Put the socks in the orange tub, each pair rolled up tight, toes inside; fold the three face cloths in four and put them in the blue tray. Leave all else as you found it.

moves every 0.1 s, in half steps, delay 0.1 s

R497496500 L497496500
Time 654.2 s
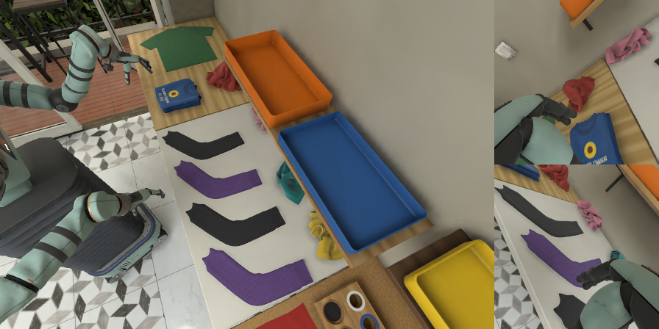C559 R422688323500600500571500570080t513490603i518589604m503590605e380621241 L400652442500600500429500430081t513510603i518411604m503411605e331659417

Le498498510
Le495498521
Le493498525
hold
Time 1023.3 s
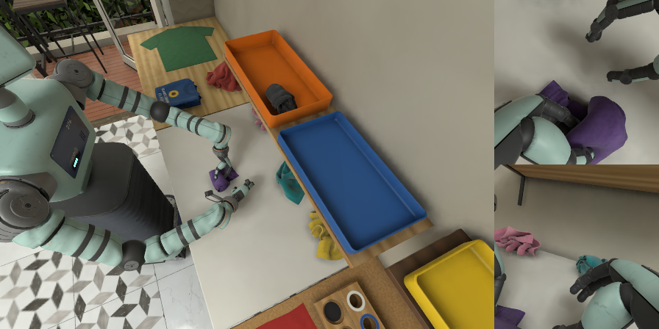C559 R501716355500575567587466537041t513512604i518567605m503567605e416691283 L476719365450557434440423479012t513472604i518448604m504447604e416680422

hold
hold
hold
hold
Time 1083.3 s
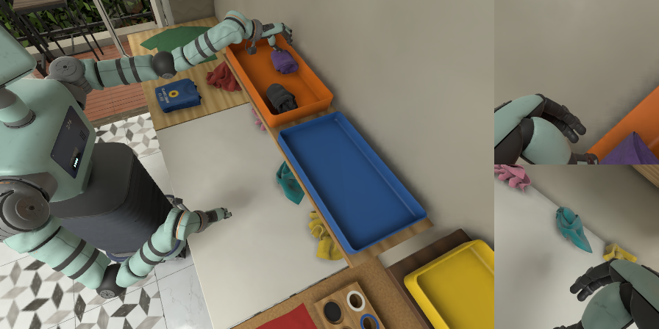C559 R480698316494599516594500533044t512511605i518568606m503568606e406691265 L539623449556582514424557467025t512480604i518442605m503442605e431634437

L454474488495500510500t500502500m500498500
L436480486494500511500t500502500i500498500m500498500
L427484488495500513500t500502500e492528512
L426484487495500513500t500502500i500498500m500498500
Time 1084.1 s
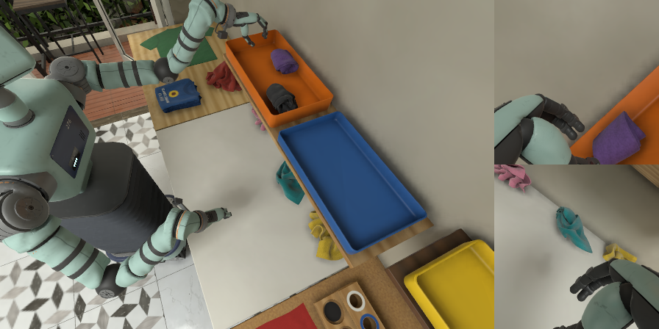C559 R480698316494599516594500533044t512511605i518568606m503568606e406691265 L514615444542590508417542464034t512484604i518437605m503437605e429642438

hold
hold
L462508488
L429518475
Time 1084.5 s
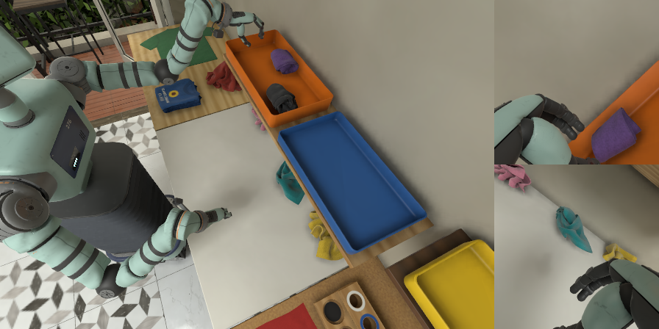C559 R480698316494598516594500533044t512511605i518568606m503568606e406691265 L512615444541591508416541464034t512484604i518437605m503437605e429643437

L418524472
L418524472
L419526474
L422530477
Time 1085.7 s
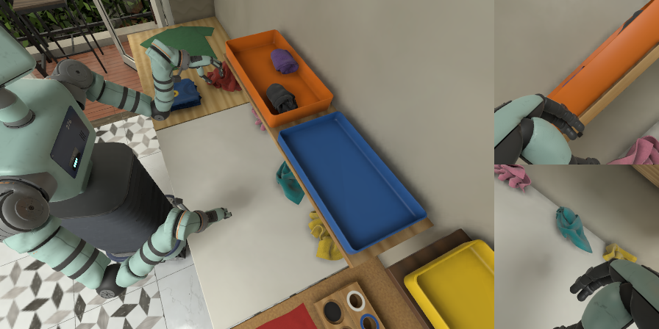C559 R480698315494598516594500533044t512511605i518568606m503568606e406691265 L475647433543590509417543464035t512484604i518437605m503437605e410685429

L504572510
L504572510
L502570509
L502570509500500497500
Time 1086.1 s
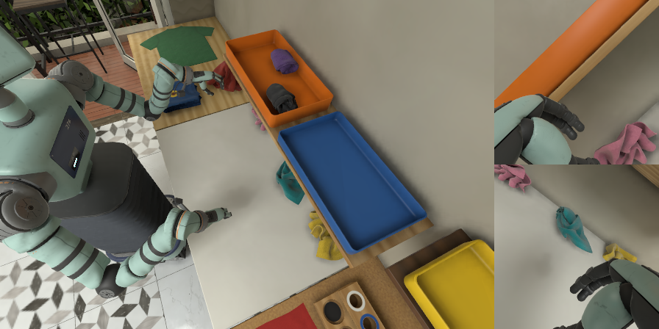C559 R480698316494598516594500533044t512511605i518568606m503568606e406691265 L476664435543590509417543464035t512484604i518437605m503437605e396694437

L504570510e445518531
L507568510
L523560517501502499500
L541550525
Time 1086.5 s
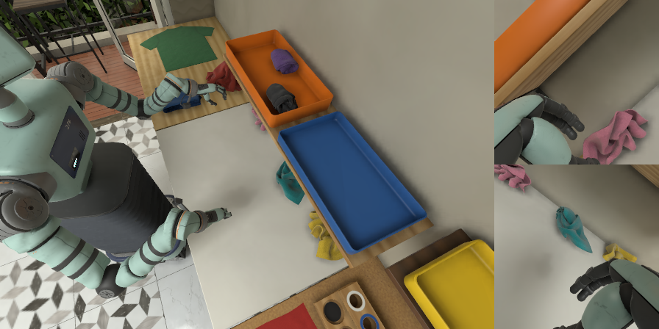C559 R479698316494598516594500533044t512511605i518568606m503568606e406691265 L477680437544589509418544464035t512484604i518437605m503437605e385698443

L551546529500500497500
L553546528
L553546528502500496500
L547540525
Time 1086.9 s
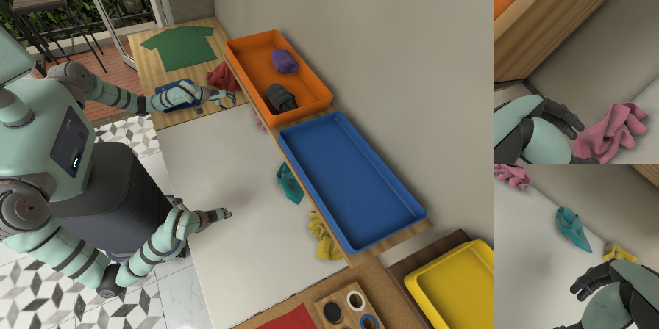C559 R480698316494599516594500533044t512511605i518568606m503568606e406691265 L488691442545589510418545465035t512484604i518437605m503437605e384696447

L528522515500500497500
L510504505
hold
hold
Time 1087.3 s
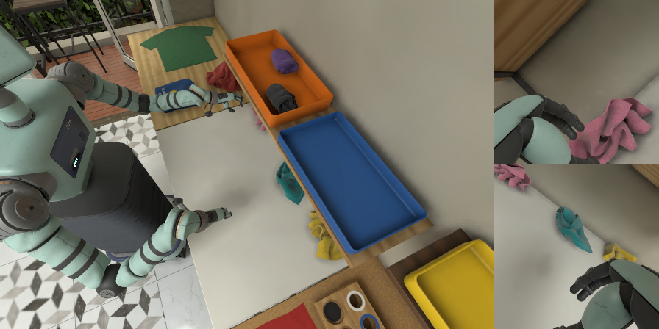C559 R480698316494599516594500533044t512511605i518568606m503568606e406691265 L495698446546588510419547465035t512484604i518437605m503437605e387695448

hold
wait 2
L500494500
hold
hold
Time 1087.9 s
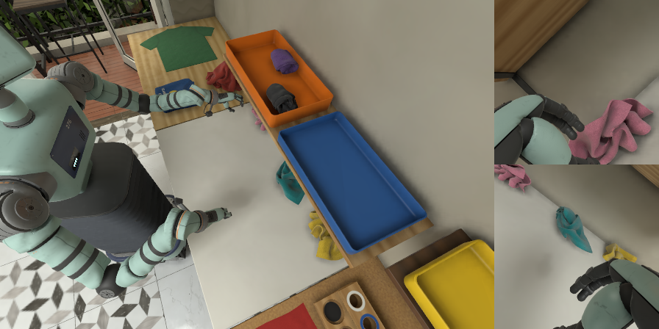C559 R480698316494599516594500533044t512511605i518568606m503568606e406691265 L495697446546588510419547465035t512484604i518437605m503437605e387695447

hold
L499504531497506500500e493484534
L500510562496514501500
L501510575496516501500
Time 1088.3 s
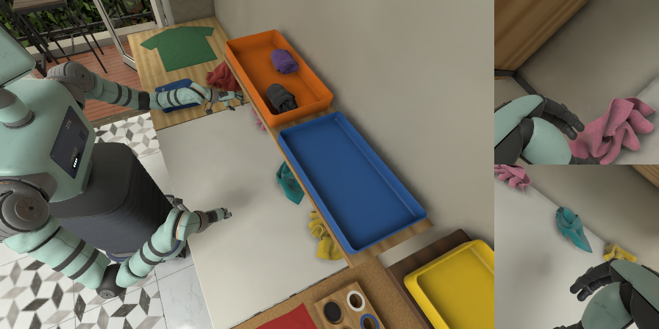C559 R480698315494598516594500533044t512511605i518568606m503568606e406691265 L495698450546588508418546468035t512484604i518437605m503437605e386693450

L499510576496516501500
L501510575496516501500
L501510575496516501500
L499508574496516501500
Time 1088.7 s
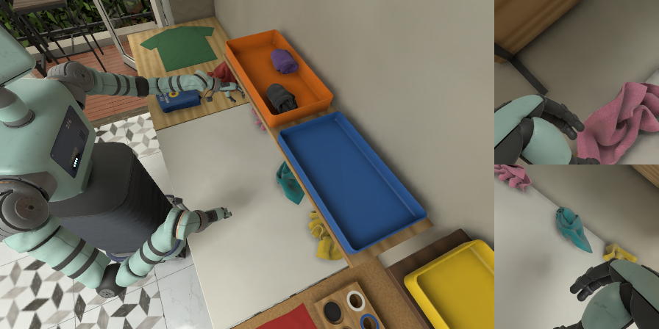C559 R480698316494599516594500533044t512511605i518568606m503568606e406691265 L496701466546589499413544477035t512484604i518437605m503437605e383685464

L501508572494516503500
L501510572494516503500
L500508571494514500500
L499500544
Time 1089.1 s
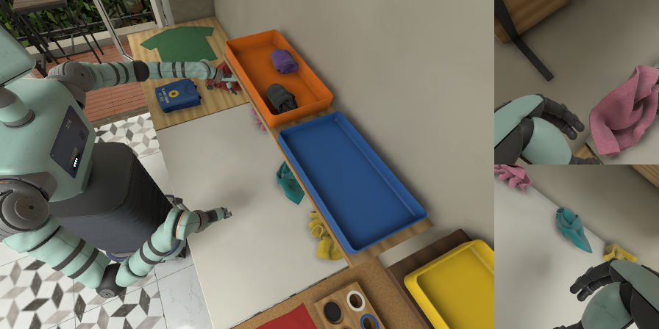C559 R480698316494599516594500533044t512511605i518568606m503568606e406691265 L497704483544589490410542486035t512484604i518437605m503437605e384671475

hold
hold
hold
L497496497
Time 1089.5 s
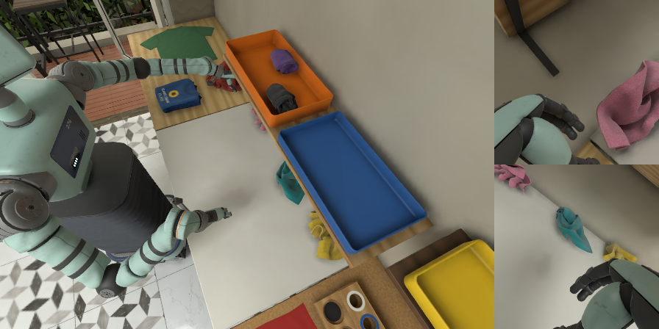C559 R480698316494599516594500533044t512511605i518568606m503568606e406691265 L497705486544589489410543487035t512484604i518437605m503437605e385668476

hold
L506500497496494501500t500501500i500499500m500499500
L523508495487480504500
L534512496483470505500t501502500m500498500
L538512495481468506500i500499500
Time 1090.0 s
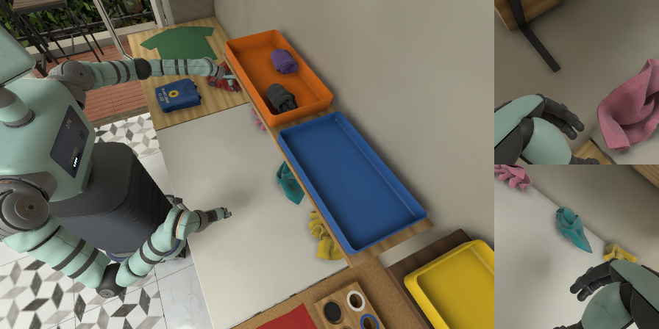C559 R479698316494599516594500533044t512511605i518568606m503568606e406691265 L499706486544589487411540479036t512485604i518436605m503437605e388668474

L538512495481468506500t500502500i500498500m500498500
L537512496481468506500
L537512496481466506500t500502500
L537512496481466506500i500499500
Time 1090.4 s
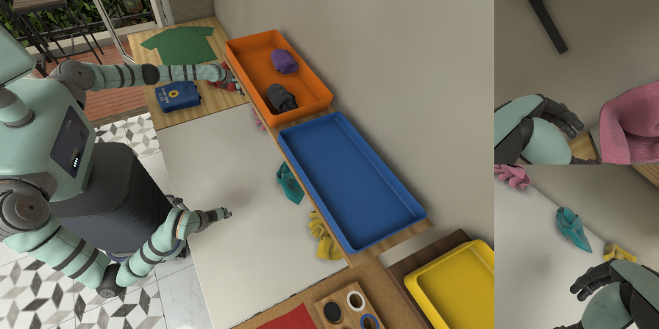C559 R480698316494599516594500533044t512511605i518568606m503568606e406691265 L508710485542589484417531453039t513486604i518435605m503434605e398670466

L529514496486474505500
L516514494493488501500
L507512493t500499500i500501500
L503512494500500500500
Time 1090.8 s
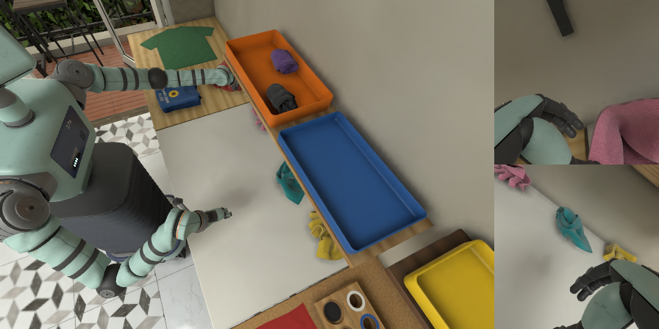C559 R480698316494599516594500533044t512511605i518568606m503568606e406691265 L515714485542589482426522436041t513488604i518434605m503434605e408668458

L503514494499500501500m500501500
L505514493
L505512493499500501500t500499500
L503512492
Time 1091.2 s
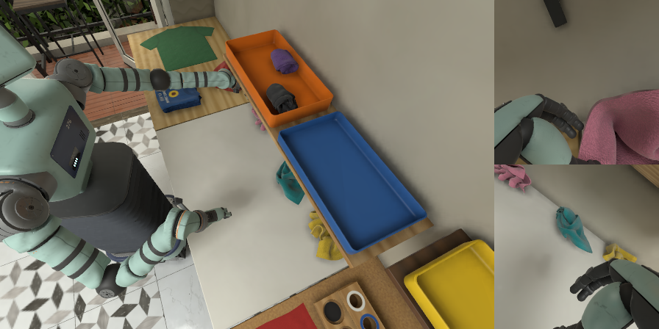C559 R480698316494599516594500533044t512511605i518568606m503568606e406691265 L516717484542589481426521436040t513487604i518435605m503435605e413666454

L500508494
L497502494500500500500
hold
hold
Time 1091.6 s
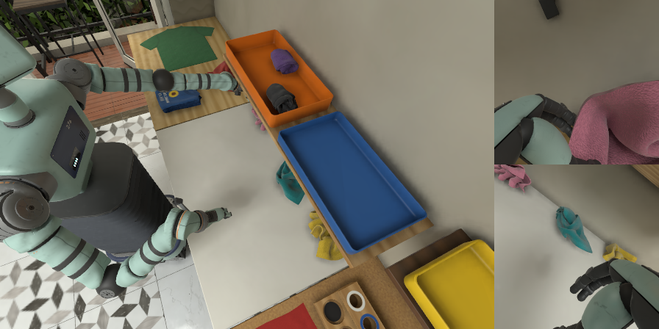C559 R480698316494599516594500533044t512511605i518568606m503568606e406691265 L518720483542589481426520436039t513486604i518435605m503435605e418663449

hold
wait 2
L492494497497500500500t500497500i500503500m500503500
L489496494t500496500m500502500
L486500494499500501500t500498500i500502500m500502500
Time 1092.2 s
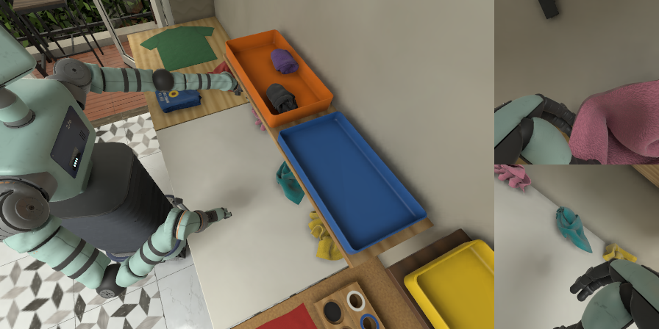C559 R480698316494599516594500533044t512511605i518568606m503568606e406691265 L518720483542589480426520435038t513486604i518435605m503436605e417663450

L487498495t500496500i500505500m500505500
L490498495t500499500i500501500m500501500
L493496495t500490498i500506499m500503499
L493496495t501482495i499511497m500506498
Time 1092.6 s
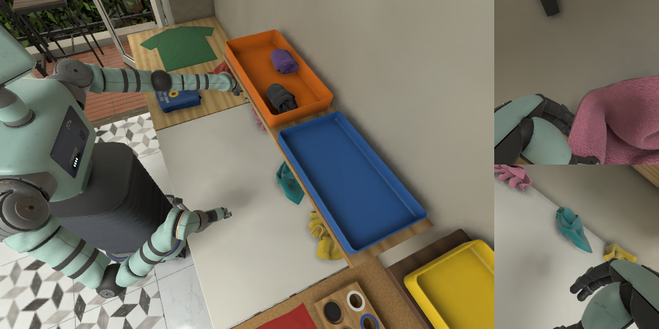C559 R480698316494599516594500533044t512511605i518568606m503568606e406691265 L516721482541589479426519435030t513482605i518440605m503440605e414667452

L493496495t502479494i499514497m501508498
Lt501484495i500511497
L494494497i500507498m500505499
L493494495t500492497i500507498m500505499
